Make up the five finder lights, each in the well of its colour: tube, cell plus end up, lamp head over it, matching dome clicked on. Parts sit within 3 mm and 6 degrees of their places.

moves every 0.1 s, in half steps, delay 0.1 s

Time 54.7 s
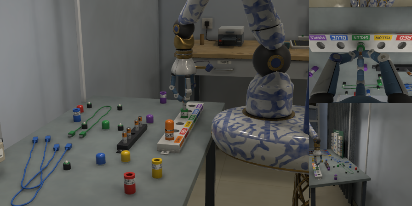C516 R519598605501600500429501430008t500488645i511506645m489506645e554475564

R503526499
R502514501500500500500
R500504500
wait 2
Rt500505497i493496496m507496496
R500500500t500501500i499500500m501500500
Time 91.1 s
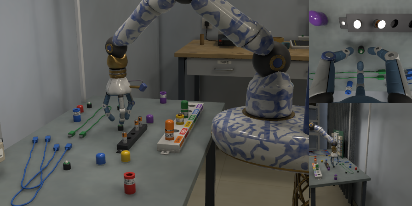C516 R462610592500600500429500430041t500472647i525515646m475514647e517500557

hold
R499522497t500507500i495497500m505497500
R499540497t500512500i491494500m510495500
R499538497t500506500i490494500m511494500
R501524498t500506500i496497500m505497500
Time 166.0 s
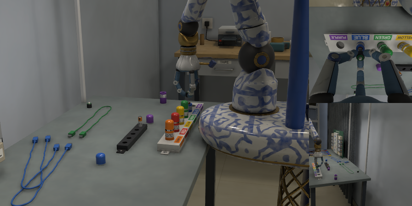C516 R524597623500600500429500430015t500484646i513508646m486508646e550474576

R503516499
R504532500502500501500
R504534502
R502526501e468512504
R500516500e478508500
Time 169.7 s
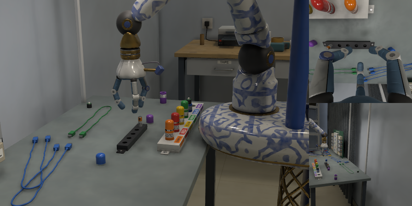C516 R475587550500600501429501430048t500468647i528516647m472516647e542480547

R436508409
R439520412e457550448
R442538416e453558446
R452562433e454558455
R464578451e455558467
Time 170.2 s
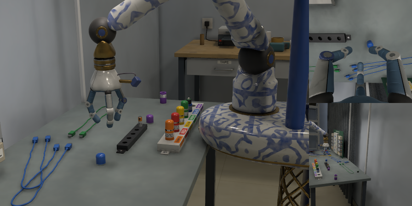C516 R459591526501600501429501430048t500468647i528516647m472516647e530492534

R479578472e466546477
R491564490e477530488
R498536499e489514495
R499514502
hold
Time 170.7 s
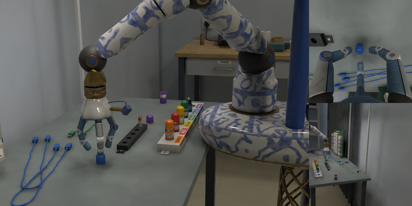C516 R454607519501600501429501430048t500468647i528516647m472516647e522503528

hold
hold
R503518503t500506500i495497500m506497500
R504534506t500512500i490495500m511494500
R505534504t500512500i490494500m511494500
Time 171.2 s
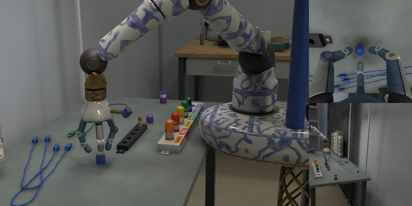C516 R454610520500600500429500430042t500472647i526515647m474515647e521503528

R501522503t500503499i497498499m504498499
R499510502t500507497i491495496m509495496
R500504500t500502500i497498500m503498500
Rt500505499i494497499m506496498
Rt500509496i489494495m512493494
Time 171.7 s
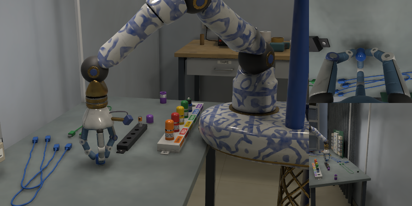C516 R454614520500600500428500430024t500480647i518510646m483510647e520505528

Rt500513493i484491491m517491490
R499496502t500513494m516491491
R501472503
R502446505t500512495i486491492
R513422516
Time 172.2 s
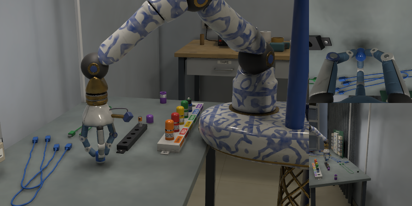C516 R454610520500600500429500430021t500482646i517510646m484509646e521504528

R521412532
R535418551e549440533
R546434568e551442538
R556454579e549446544
R561472590
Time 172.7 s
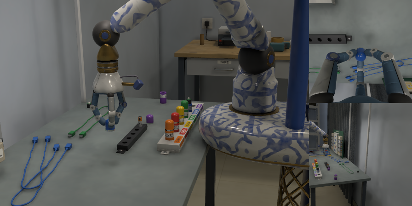C516 R463591533499600500429499430021t500482646i517510646m484509646e532490536

R563488590
R564496593
R564498593
R564498593
R564500593
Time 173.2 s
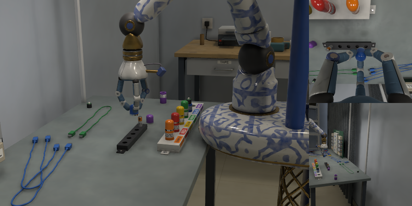C516 R479589557499600500429499430021t500482646i517510646m484509646e543478550

R564500593
R564500593
R564498593
R564500593
R562500592
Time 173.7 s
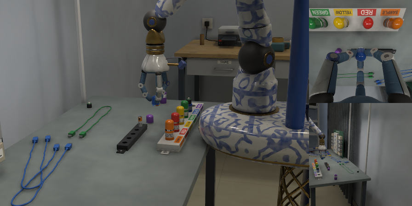C516 R496589581499600499429499430021t500482646i517510646m484509646e554473564

R562500592
R564498593
R565500594m516492492
R565502594
R564504593502500496500
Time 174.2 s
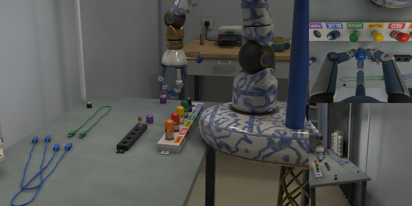C516 R512589605499600499429499430021t500482646i517510646m484509646e563471573

R559506589e474504500
R546514573e458506496
R530518549e454508496
R517514526
hold
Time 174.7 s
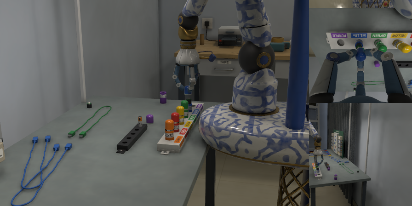C516 R524592622500600499429499430021t500482646i517510646m484509646e557472575

hold
hold
hold
R499516502
R498532504502500501500
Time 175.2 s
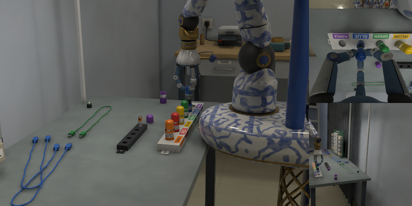C516 R524592623500600500429500430021t500482646i517510646m484509646e555472575

R498534504
R501524503
R502522501
R500524500
R500516500
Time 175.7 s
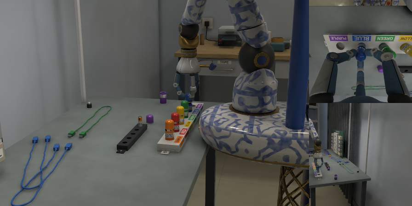C516 R524600624500600500429500430021t500482646i517510646m484509646e546475576

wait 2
R500502500
Rt500514493i482490490m518490490
R500506500t500519490i476486485m524486485
R500510500t500520489i475486484m525486484
R500514500t500520489i474485483m525485483
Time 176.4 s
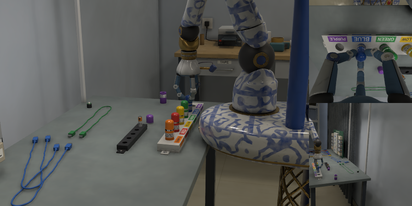C516 R524601624499600501429500430021t500482646i517510645m484510646e545476577

R500520500t500521488i473485482m526485482
R500526500t500522487i472484481m528483480
R500530500t500524486i470483479m530482478
Rt500527483i466481474m533480473
R503514499t500529482i465480472m535479471
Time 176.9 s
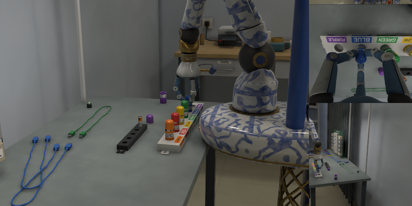C516 R524604624499600501429500430020t500483645i517509644m485510644e542477578

R501496498t500529481i464479471m535478470
R500480500i463479470m536478470e514494486
R500478500t500530481
R500484500
Rt500529482i464480471m535479471
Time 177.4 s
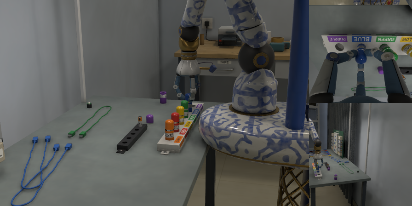C516 R524601623499600500429500430020t500483645i517509645m485510645e545476576

hold
Rt500528482i465480472m534479472
Rt500528483i465481473
hold
Ri466481474m533480473
hold
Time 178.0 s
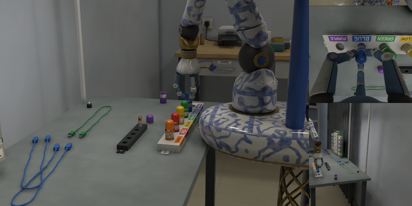C516 R524600624499600500429500430020t500483645i517509645m485510645e545475576

hold
R500512500t500515493i481489490m519489490
R500522500t500499500i499500500m501500500
R500518500i500501500m499500500
Rt500499499i501501499m499500499
R502502501t500499499i501501499m499501499
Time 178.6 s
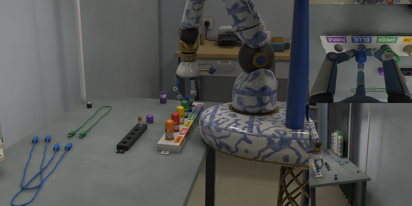C516 R524603624500600500429500430023t500481646i518510646m484510646e542477577

Rt500498500i502501500m499501500
Rt500489501i508505501m492504501
Ri509505501m489505501
Rt500491501i506504501m491504501
R500492500
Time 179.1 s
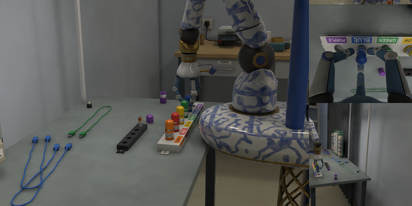C516 R524604624499600501429500430039t500472646i525514646m477514646e542477577

R498452499
R498416499
R501436498
R502476501
hold
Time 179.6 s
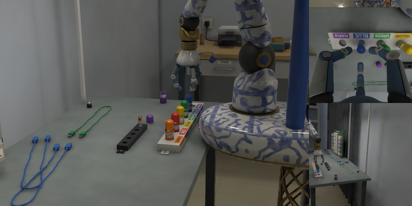C516 R525592623499600501429500430047t500468646i527516646m472516646e556472575

hold
R500498500 B501499500
B506493500
B513482500
B519474500
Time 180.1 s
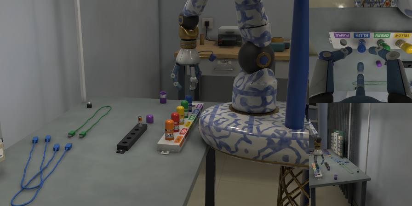C516 R524591624500600501429500430047t500468646i527516646m472516646e555472576

B518476501
B511487501
hold
hold
hold
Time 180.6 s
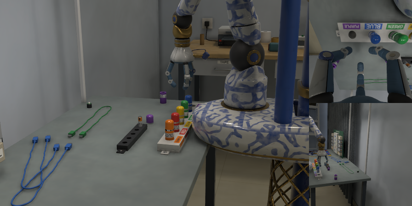C516 R519592635500600500429500430047t500468646i527516646m472516646e551472586

hold
hold
R492490520
R480484544
R468486569
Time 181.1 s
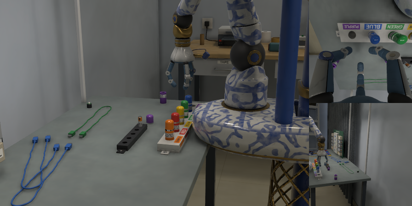C516 R519591636500600500429500430047t500468646i527516646m472516646e550473586

R462492582
R459498589500500500500
R459502589500500500500e419544545
R459510589
R460522587
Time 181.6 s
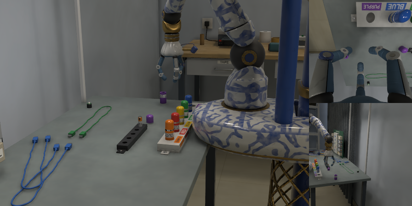C516 R508589659500600500429500430047t500468646i527516646m472516646e526484597

R467542575
R473558560
R485558537502500501500
R493550517
R498528504e486516507
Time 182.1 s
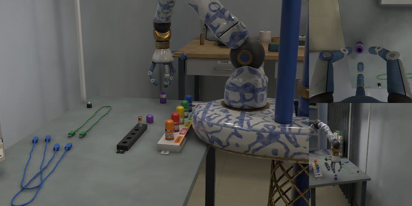C516 R501600675500600499429500430047t500468646i527516646m472516646e516494608

hold
R501500498
hold
hold
hold
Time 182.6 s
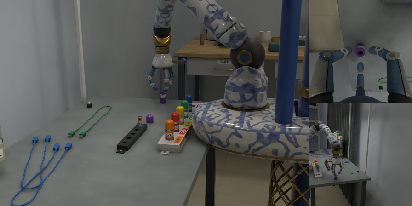C516 R501604675500600500429500430047t500468646i527516646m472516646e515496609

R499518502t500505500i496497500m504498500
R497536501t500511500i491495500m509495500
R497536501t500511500i490494500m510494500
R500524500t500501500i499499500m501499500
Rt500505498i493496497m507496497
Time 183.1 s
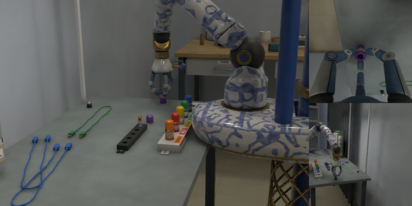C516 R500610676500600500429500430028t500479646i519511646m480512646e513499611

Rt500503500i497498500m503498500
Rt500504499i495497499m505497499
Rt500507497i491495496m509495496
Rt500511495i486492492m515492492
R500496500
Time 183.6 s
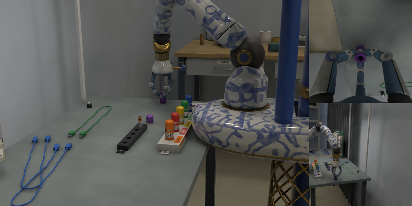C516 R500610675500600500429500430022t500481646i516509645m483510645e513499612

R503476499m513492493
R507454492
R522442472
R539440453
R552454435e546444445
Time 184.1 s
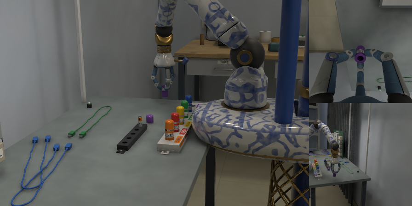C516 R503601672500600501429500430022t500481645i516509645m483510645e517494608

R561474425e551450445
R564490422
R567496421
R565500421
R561506424
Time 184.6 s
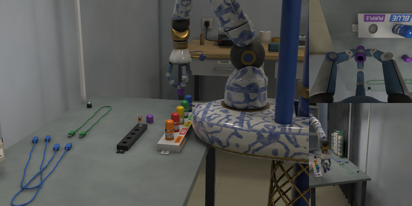C516 R520596652499600501429500430022t500481645i516509645m483510645e532480595

R548514442
R530520463
R514514482
hold
hold
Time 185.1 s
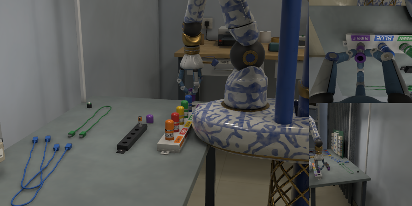C516 R529599641500600500429500430022t500481645i516509645m483510645e543475590

R500500500
hold
hold
hold
R501516503
R502532501
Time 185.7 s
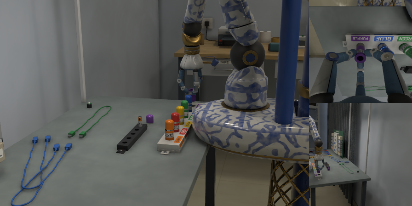C516 R529600641500600500429500430022t500481645i516509645m483510645e543475590

R500532500
R500524500e471512512
R502524501
R500528500
R500520500
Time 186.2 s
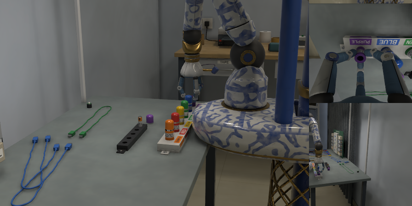C516 R529608641500600500429500430022t500481645i516509645m483510645e535478594

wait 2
Rt500508497i490495496m510494496
R500500500t500503499i497498499m503498499
Rt500499500i501500500m499500500
Rt500499500i501500500m499501500
Rt500498500i501501500m499501500
Rt500498500i502501500m498501500
Rt500494500i505503500m496502500
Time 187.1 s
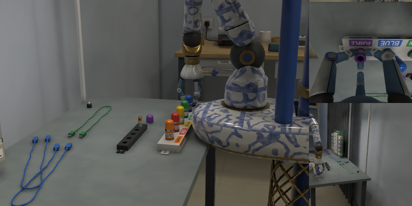C516 R529609641500600500429500430026t500479646i518510645m481511646e534479596

R500496500i505503500m495503500
R500480500t500495501i505503501m496502501
R499458497m497502501
R489434489
R477422478
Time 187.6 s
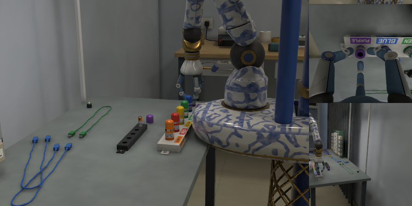C516 R529603641500600500429500430039t500472647i524513646m476514646e537477593

R457432457500502500500
R437450438
R424472426
R422488421
R421496418
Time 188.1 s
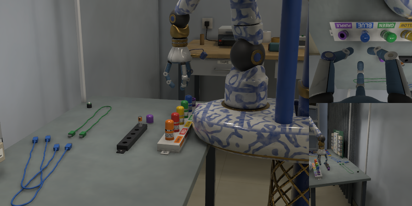C516 R515590626501600501429501430040t500472647i524514646m476514646e556471585

R421498418499500502500
R421500418
R421502418
R419504417e453516451
R420510420e448522447
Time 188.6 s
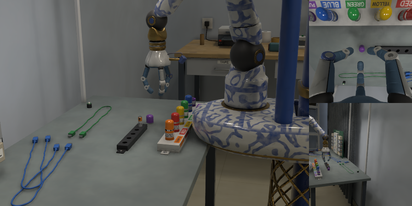C516 R495590605501600501428502430040t500472647i524514646m476514646e548473577

R427528425e441528448
R435544432497500503500e435532452
R457554457
R480554479
R493534495
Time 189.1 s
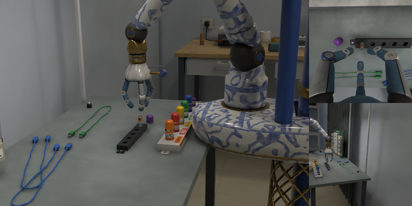C516 R479599589501600500428501430040t500472647i524514646m476514646e533480564

R498514499
hold
R500500500
hold
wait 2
R505512498t500506500i496498500m504497500
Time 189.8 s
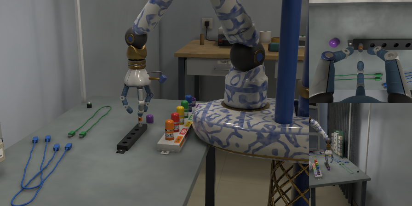C516 R479602588500600500428500430040t500472647i524514646m476514646e530482563

R510524497t500512500i491495500m509495500
R507524499t500512500i490495500m510494500
R503516499t500508500i490494500m510494500
R501508498t500506500i496498500m505497500
Ri496497500m504498500
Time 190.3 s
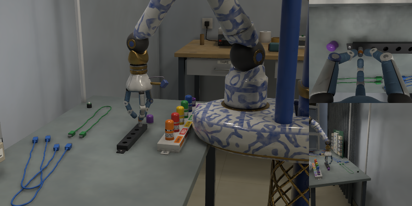C516 R480607588500600500428500430017t500484647i515509647m485509647e527483563

Rt500505498i495497498m505497498
Rt500509496i489494494m511494494
Rt500512494i486492491m515491491
Rt500510495i488493493m513493493
Rt500508495m512493493
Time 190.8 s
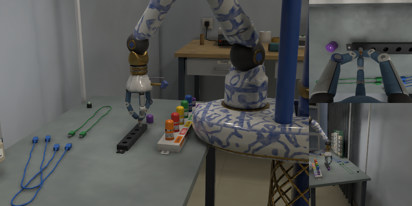C516 R480607588500600500428500430009t500489646i511506646m489506646e527484563

Ri489494494m511494494
Rt500508496
R500496500t500510495i487493492m513492492
R499480502t500511495i485492492m515491491
R501458503t500511494i485492491
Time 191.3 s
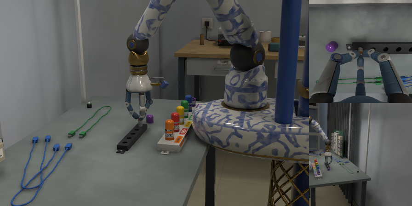C516 R480607588500600500428500430008t500489646i511506646m489506646e527483563

R509436510
R520422519
R538428539e571466533
R555442557
R565460570
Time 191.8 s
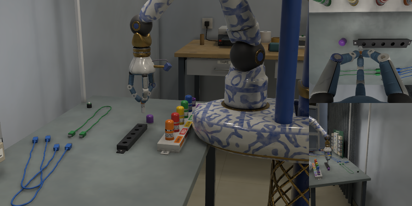C516 R484591592499600500428499430008t500489646i511506646m489506646e541476569

R570476576
R574488578
R574496578
R573500580
R573500580
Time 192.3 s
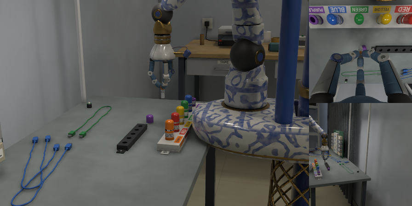C516 R502585612499600499428499430008t500489646i511506646m489506646e559471584

R574500578
R574502578
R573508580503500497500
R569512574
R551520555
